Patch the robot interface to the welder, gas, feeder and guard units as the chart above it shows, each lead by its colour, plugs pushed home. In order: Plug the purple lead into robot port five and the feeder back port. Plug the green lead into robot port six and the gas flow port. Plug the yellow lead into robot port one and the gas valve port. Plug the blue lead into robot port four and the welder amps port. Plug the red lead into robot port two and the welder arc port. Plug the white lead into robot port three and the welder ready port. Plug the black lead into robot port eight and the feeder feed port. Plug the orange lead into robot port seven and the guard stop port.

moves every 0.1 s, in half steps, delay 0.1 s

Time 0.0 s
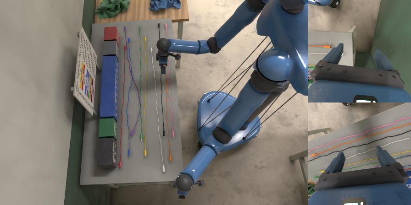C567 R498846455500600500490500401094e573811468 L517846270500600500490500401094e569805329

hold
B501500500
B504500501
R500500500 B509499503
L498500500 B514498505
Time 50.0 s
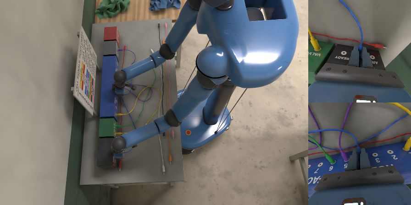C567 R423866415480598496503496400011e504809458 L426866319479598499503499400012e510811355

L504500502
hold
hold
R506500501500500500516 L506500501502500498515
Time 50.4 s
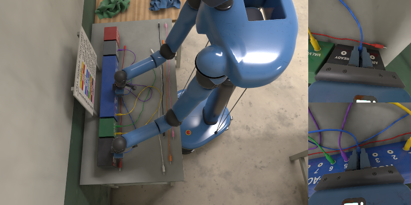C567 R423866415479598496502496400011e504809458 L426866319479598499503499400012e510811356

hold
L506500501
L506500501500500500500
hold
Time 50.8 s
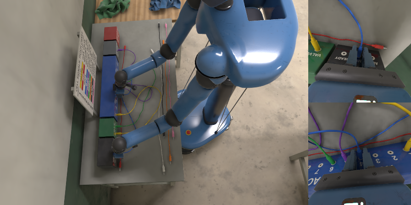C567 R424866415479598496503496400027e505809459 L427866319479598499504500400027e511811355

hold
R500492500 L502494500
R506480499 L506482499
R517468509500502500500 L510470499500498500500
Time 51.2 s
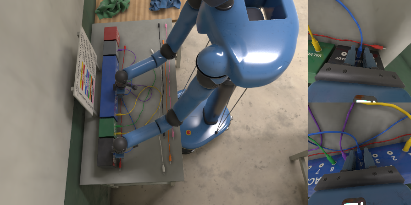C567 R424864415479598496503496400027e505809459 L427865319479598499504500400027e511811356

R526460522500506500500 L516462499500494500500
R532464545500514500500 L516466497502488500500
R539480573500522498500 L507482493504480500500
R538494589498530498500 L501496490506474497500
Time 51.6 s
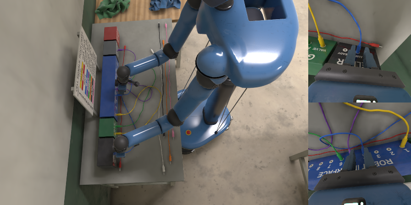C567 R430857422479598497495496400027e512814464 L430858318479598499511501401027e512812356

R530500592498536498500 L499504488508468497500
R520502587500538498500 L501504488508466499500
R511502577500538500500 L503506488506466501500
R506502572498538500500 L501506486506466501500
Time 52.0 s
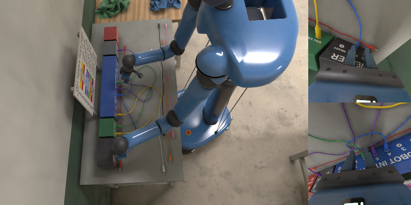C567 R436857442479598501469494405027e520817472 L430859316480598499534506406027e512811354

R502500566498538500500 L503504486508466501500
R500500564500538500500 L501504488508464501500
R498502564500538500500 L501506488506464501500
R498502564498536500500 L501504486506466503500
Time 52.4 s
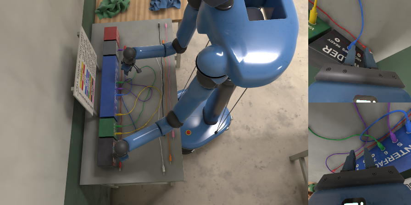C567 R436857456480598506443493418027e523818475 L430860313479598499558512419027e511811353

R500500564498536500500 L501504486506466503500
R502500564498538500500 L501504488506466503500
R500502564498538500500 L501504488504466504500
R499502562500538502500 L503504488505466506500
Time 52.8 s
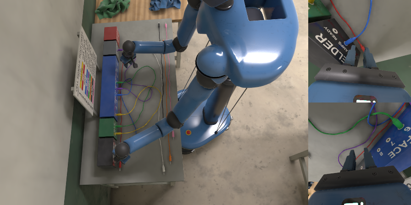C567 R436857471482598509422491438027e523818478 L431861310477597498577517438027e512811352

R499500562500538502500 L501504488507466505500
R500500564498536502500 L501504488507466505500
R498500564498536502500 L501504486505466506500
R496502565500538500500 L503506486503466506500
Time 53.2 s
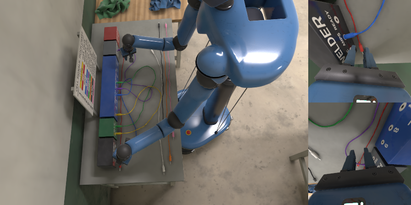C567 R436858485484598512408490463027e523818481 L431862307474597496589522461027e513812352

R492506569500538500500 L503506488503466506500
R486512573500536502500 L501504488503466506500
R477516580500536502500 L499504488503466506500
R472520575500532502500 L501504490503472506500
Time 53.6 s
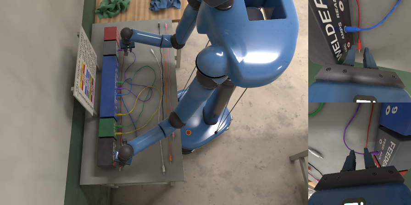C567 R433860503488598516401489495027e518817484 L431864304471595490596528490027e515812353

R473518561500524502500 L501502492503478506500
R480514542500514502500 L499502494500484504500
R488508523500508502500 L502502496500492502500
R495502508 L502500498500496500500
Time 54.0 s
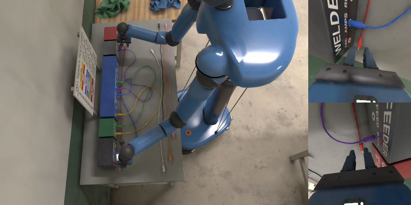C567 R428864513489598517401488508027e512815487 L431864302470595488595530502027e516813353

R498500504
R500500502
hold
hold
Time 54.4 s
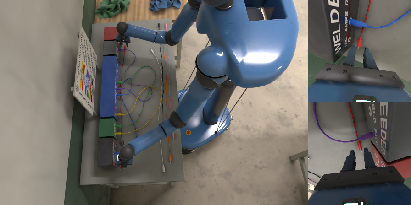C567 R428864514489598518401488508027e512815487 L431864302470595487595530503027e516813353

R500500500
hold
R500504500500500500496 L498504502500500500496
R500514500 L496512504500500498500
R498526500 L492524505500502498500
R498536500500498498500 L490534505500502496500
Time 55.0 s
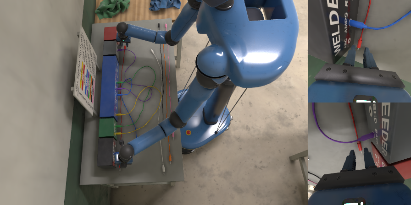C567 R427867514489598518401488508023e512815487 L430867303471595487596529502027e515812353

R496536500 L490534503
R496530498 L492528501
R498520498 L494520501
R500510500 L496512500
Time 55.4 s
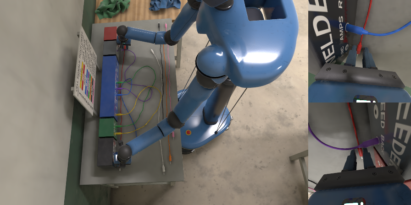C567 R427874513490598518401489507023e511815487 L428873303473595487596528502023e512811352

hold
hold
hold
R498500500500500500477 L500506500500502500478
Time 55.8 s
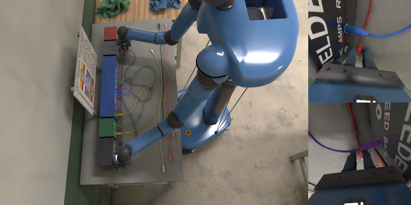C567 R427874514490598517401488507024e511815487 L428874303473595487596528502023e512811352

hold
hold
hold
L498504500
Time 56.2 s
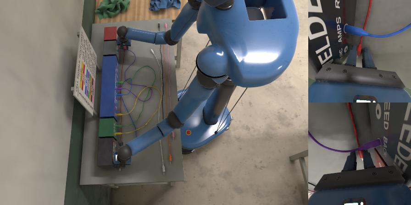C567 R427874514490598517401488507017e511815488 L428874303472595487596528501012e512811352

hold
hold
hold
R508492497 L508494501
R520480496 L518484504
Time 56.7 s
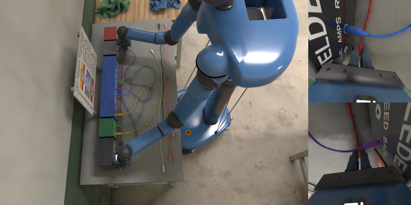C567 R427874514490598517401488507012e512815487 L428874303472595487596528501012e513812353

R540466494500496500500 L531472505502504500500
R557456491500490500500 L539462505502508498500
R569456482500482502500 L539468505500516496500
R570460474500476502500 L533478505500524496500
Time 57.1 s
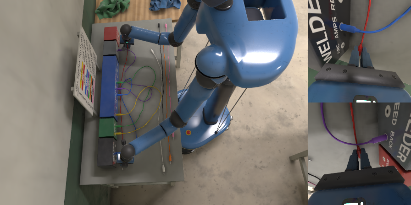C567 R436866512488598517401488502012e524818485 L435867304473596489596527497012e519814355

R563466460500470500500 L526484504499528494500
R550472447500468500500 L524484502499528494500
R532480431500466500500 L524484504499528494500
R519488418500464500500 L524484504499530494500
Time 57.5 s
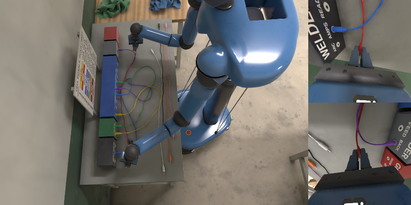C567 R449859502483598514403486479012e537820482 L441864305474596494594524476012e521815355

R506494407498464500500 L526484504497530494500
R495498400498464500500 L526484504497528494500
R491500396498464500500 L520486502498530496500
R489500395498462502500 L516488503498530496500
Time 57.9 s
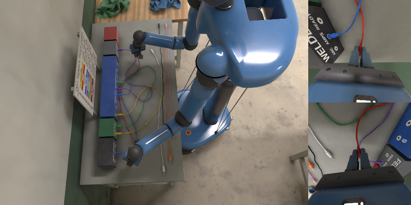C567 R450858481480598509413486453012e539820481 L447860306477597498587519455012e523815355

R489500393498462502500 L512490503497532494500
R489500393496464500500 L508492503497532494500
R489500395496464500500 L502496502495534494500
R491500394496464502500 L496498502495534494500
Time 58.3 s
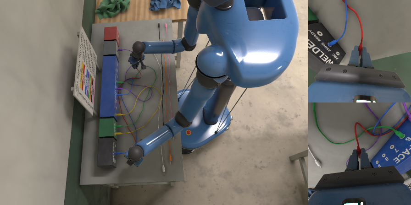C567 R447858455477597501432485429012e534820478 L449858307481598501572514432012e522815355

R491500394498464502500 L494498501496534496500
R489500395498464500500 L494500501496534496500
R489498393498462500500 L492500501496536496500
R491498394496462500500 L492498501494536497500
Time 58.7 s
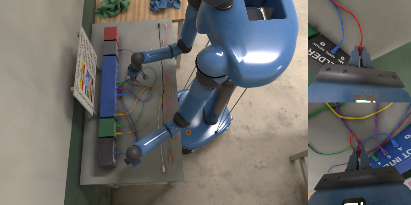C567 R445858431477597494454484413012e527819472 L448858307485599502551510415012e519814353

R491500396496464500500 L492500503494534499500
R487502399496466500500 L490502503494534499500
R484504405498466500500 L486504501494532499500
R476510414498468500500 L480506502496530498500
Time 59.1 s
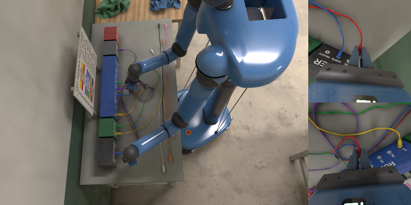C567 R443859412480597487476482405012e518815463 L446858307487599501530505405012e517813353

R469516426498472500500 L472512500496528498500
R466520439498476500500 L466518501496526498500
R464520453498480500500 L462522501496522500500
R467520469498486500500 L464520501496516500500
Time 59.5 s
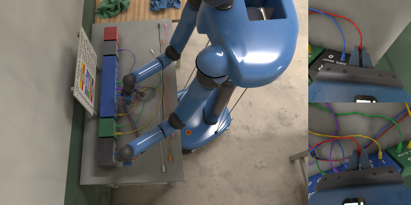C567 R436863396483597483496482402012e508809454 L439862308488599501510502401012e512811351

R476514482498492500500 L476512502
R487506491498496502500 L488506501498504502500
R496502496 L494502501
L498500500
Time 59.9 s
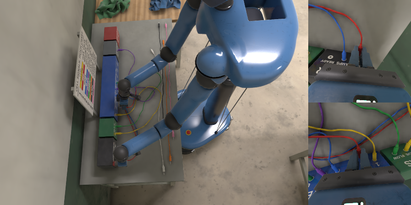C567 R431865392484597481502481402012e505807452 L434865308488599500504500400012e509809350

R500500500
L500500500
hold
hold
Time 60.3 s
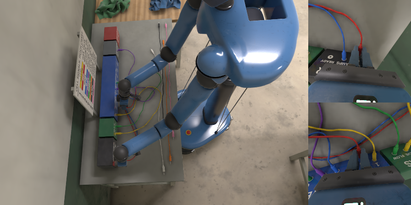C567 R431866392483597481502481402012e505807452 L434865308487599500504500400012e509809350

hold
hold
hold
R494498499500498498500 L494500501500502498500
R488498499 L488500499
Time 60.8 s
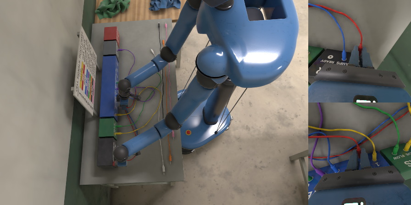C567 R431865392484597481503481402012e504806452 L433865308488599500503500400012e509809350

R484498499 L484498499
R484500499 L484498499
R486500499 L486498499
R486498499 L488500501
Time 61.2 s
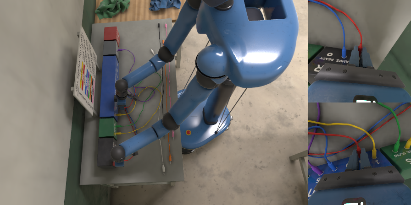C567 R427866392485597481503481402012e501804451 L430865308488599500503500400012e506807349

R484498499 L484500501
R478498500 L478498500
R472498498 L472498498
R468498499 L470500499
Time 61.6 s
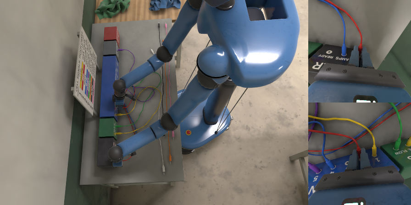C567 R424865392486597481503481402012e498802449 L427865307490599500503500400012e502805348

R470498499 L470500499
R468500497498500504500 L470500499
L476500500
hold
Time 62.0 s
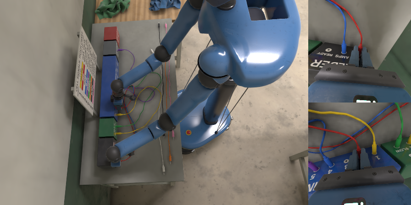C567 R423865392486597481503481402012e495800448 L426865307490600500503500400012e500803347

hold
R484500497 L486500499
R494500499 L494500501
R500498500 L502498502
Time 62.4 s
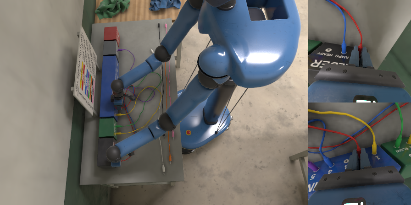C567 R423866392486597480503481402012e496801449 L426865307489599500503500400012e501804347

R504498500 L506498501
R504498500
hold
R504498502
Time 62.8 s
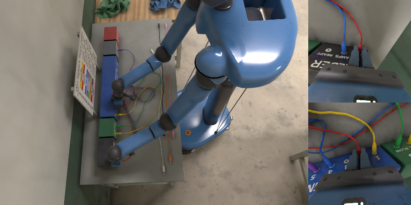C567 R423866392485597480503481402012e498802450 L426865307488599499503500400012e502805348

hold
R504498502500500500515 L504498504500502500515
hold
L506498501
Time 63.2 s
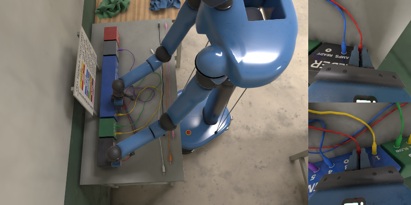C567 R423866392484597480503481402013e498802450 L426865307488599499503500400012e503805348

hold
hold
hold
R502498500 L502498500
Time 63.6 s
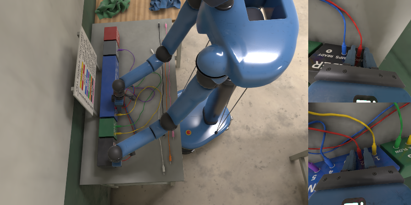C567 R424865392484597480503480402027e498802450 L427865308488599500502500400027e503805348

R504490500 L504488500
R508478501 L510476499500498500500
R519464512500502500500 L528464500500494500500
R529458528500504500500 L544460496500488502500
